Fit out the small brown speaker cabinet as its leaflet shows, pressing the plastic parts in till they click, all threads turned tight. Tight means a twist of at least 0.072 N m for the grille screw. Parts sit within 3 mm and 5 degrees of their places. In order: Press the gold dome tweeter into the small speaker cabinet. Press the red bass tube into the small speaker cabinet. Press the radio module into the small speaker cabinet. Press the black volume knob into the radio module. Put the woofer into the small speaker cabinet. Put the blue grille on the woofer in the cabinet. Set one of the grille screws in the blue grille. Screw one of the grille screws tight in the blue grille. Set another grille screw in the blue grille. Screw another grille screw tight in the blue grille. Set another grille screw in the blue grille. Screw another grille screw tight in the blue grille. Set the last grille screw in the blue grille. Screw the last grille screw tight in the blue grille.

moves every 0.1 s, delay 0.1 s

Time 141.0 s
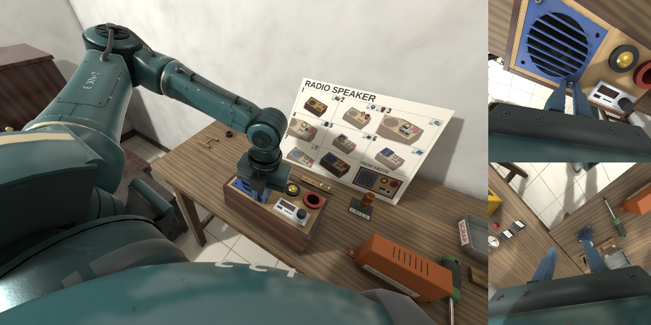C545 R632566221500600501449500586049e612536153 L511603318501600500595499468013e444525343 E537545

L503500500499440500500e502501501
L503500501499439500500
L502500501499439500500e502498500
L502500501499447500487
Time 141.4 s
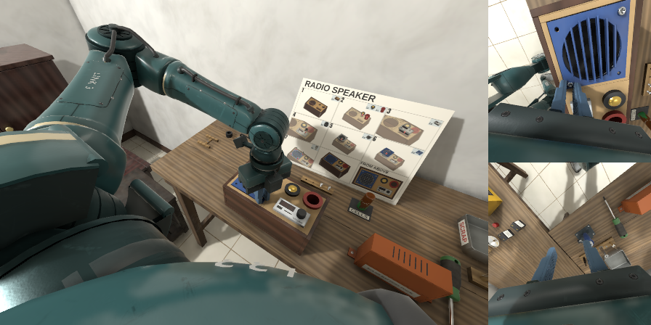C545 R632566221500600501449499586049e612536153 L512603318501600500584499554013e445526343 E537545

L501500501500488500500
L499500499500534500500
L498500499501556500500e498499500
L497500499501560500500
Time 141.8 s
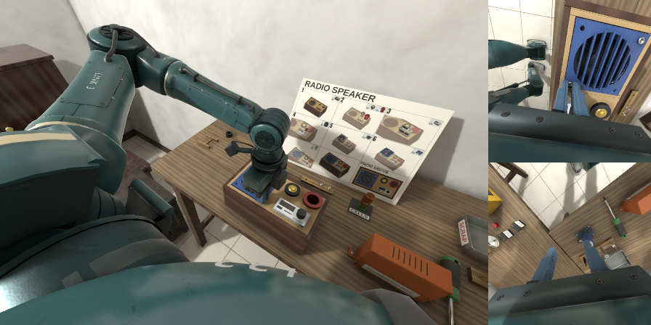C545 R632566221500600501449499586049e612536153 L512603318501600500572500569008e445526343 E537545

L497500500501561500500e499496499
L497500501501561500500
L497500501501561500500
L498500502501553500510
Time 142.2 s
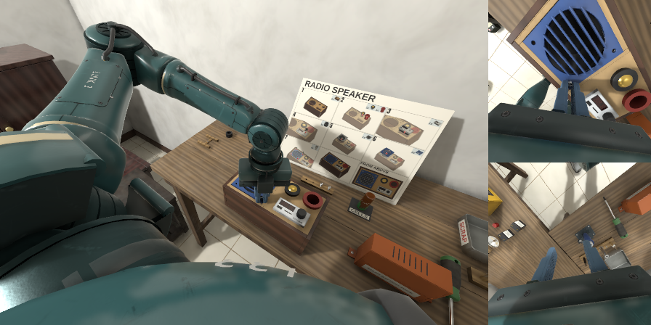C545 R632566221500600501449499586049e612536153 L511603318500600500599500488008e444525343 E537545

L500500501500511500505e499499500
L502500500500466500500
L502500499500444500500
L502500500500440500500e504499500
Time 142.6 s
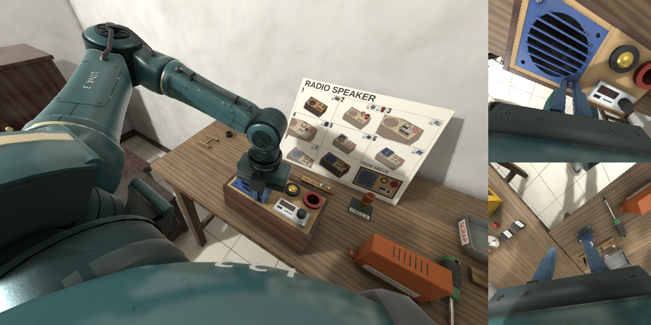C545 R632566221500600501449500586049e612536153 L511603318500600500595500469013e444525343 E537545

L503500500500439500500
L503500501499438500500
L502500501499439500500e502500500
L502500502500447500487
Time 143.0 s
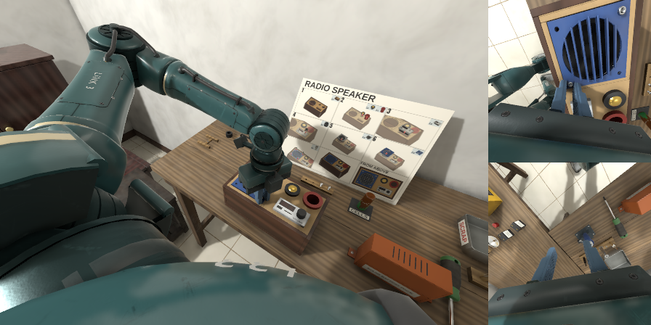C545 R632566221500600501449499586049e612536153 L512603318501600500584500554013e445526343 E537545

L501500500500489500500
L499500499500533500500
L498500498500556500500e498498500
L498500499500561500500
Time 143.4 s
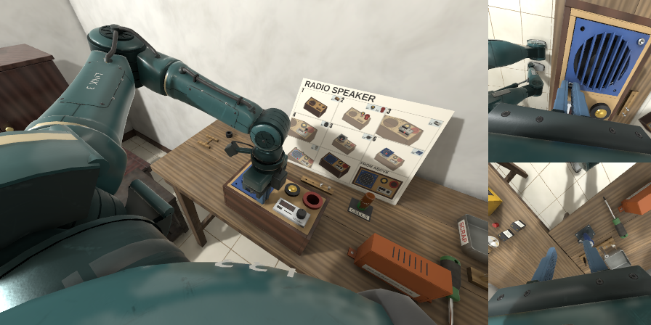C545 R632566221500600501449499586049e612536153 L512603318501600500571500570008e445526343 E537545

L497500499501561500500
L497500500501561499500e496500499
L497500501500562500500
L498500501500553500510
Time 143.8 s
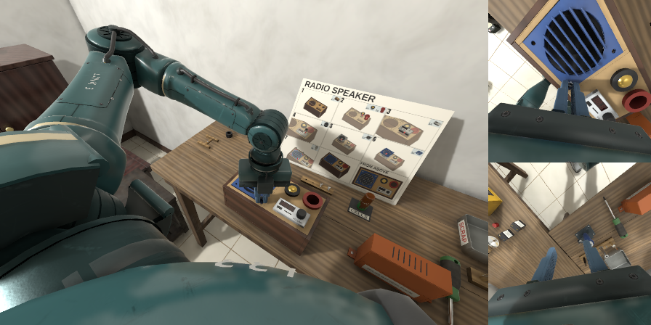C545 R632567221500600501449500586049e612536153 L511603318501600500599499488008e444526343 E537545

L500500501500511500505e499499500
L501500500500466500500
L502500499500444500500e503498500
L503500499500440500500
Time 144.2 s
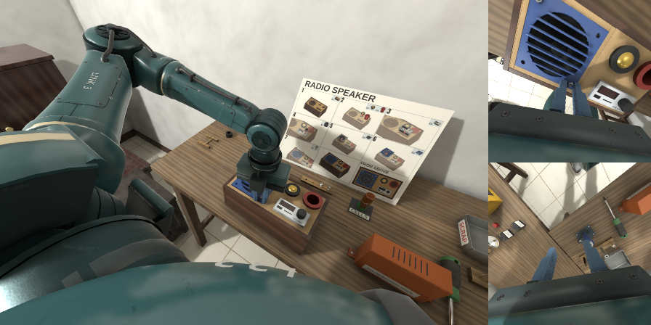C545 R632566221500600501449500586049e612536153 L511603318500600500595499469013e444526343 E537545

L503500500500439500500
L502500501499439500500e502500500
L502500502499439500500
L502500502499443500500
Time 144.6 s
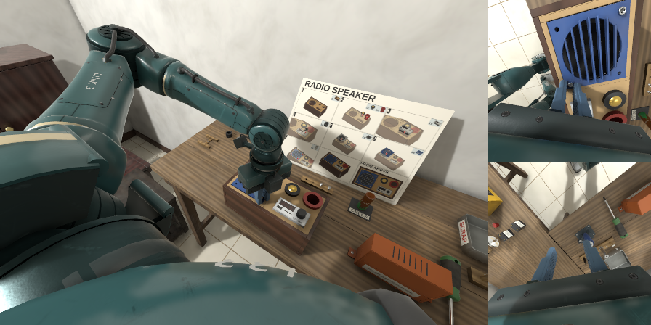C545 R632566221500600501449500586049e612536153 L512603318501600500584499554013e445526343 E537545

L502500501500464500500
L501500500500486500500
hold
hold
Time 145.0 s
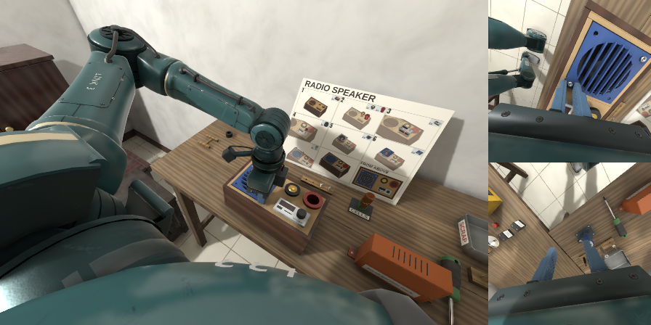C545 R632566221500600501449499586049e612536153 L513603319501600500543500590013e445526343 E537545

L499500499500526500487e502496499
L498500499500550500500
L498499499501560500500
L497499499501561500500e497500500
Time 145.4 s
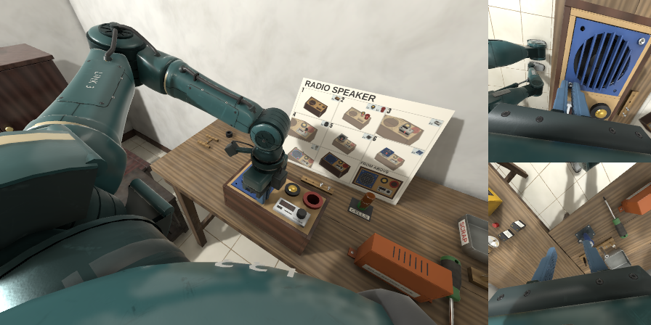C545 R632566221500600501449500586049e612536153 L512603318501600499572500570008e445525343 E537545

L497499499501561500500
L497499500501560500500e498497499
L497499501500561500500
L498499501500553500510
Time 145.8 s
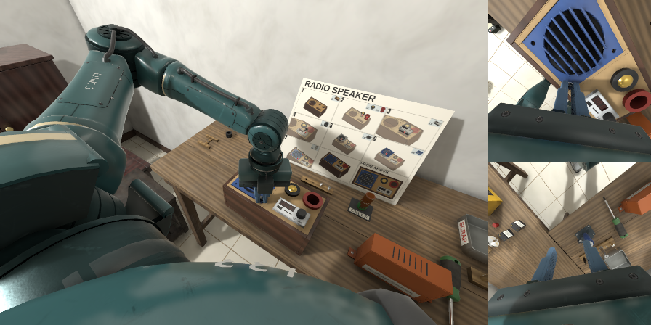C545 R632566221500600501449500586049e612536153 L511603318500600500599500488008e444526343 E537545

L499499501500511499505
L501500500500466500500e501498500
L502500499500444500500
L503500499500439500500
